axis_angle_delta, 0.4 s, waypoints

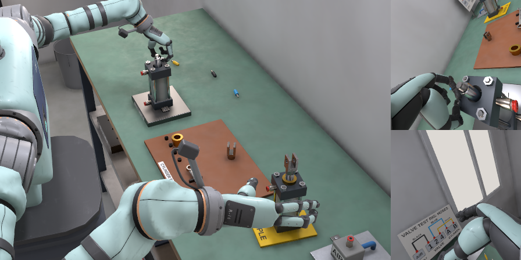R 409 -418 491, 72 57 -39, 63 -77 4, 81, tips 13 -10 103, 18 89 104, 3 90 105. L 406 540 164, 0 0 -100, -91 42 0, 0, tips 8 -29 91, 22 -47 92, 6 -37 60. Base. Camera 161 -938 1066, 18 76 -62, 97 -25 -3

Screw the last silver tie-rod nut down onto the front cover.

right position: 0.1 0.1 0.0; rotation: -0.94 0.35 0.02 0.1
left position: 0.1 0.1 -0.1; rotation: -0.49 0.81 -0.33 0.1; gripper: 0.8; thumb: 0.2 0.5 -0.1; index: -0.2 -0.7 -0.1; middle: 0.0 0.0 -0.1
base: 0.0 0.0 0.0
